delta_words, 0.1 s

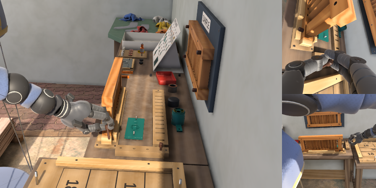R -104 584 1021, 67 56 49, 69 -72 -12, 0, tips 0 -12 175, 15 -2 173, -15 14 179. Base. Camera 698, 2 41 91, 100 -4 0

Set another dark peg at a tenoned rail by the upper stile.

R left 56 up 10 near 6 tipnear 9 ccw 10 tipright 4t500523488i500491495m500471486 B500500500
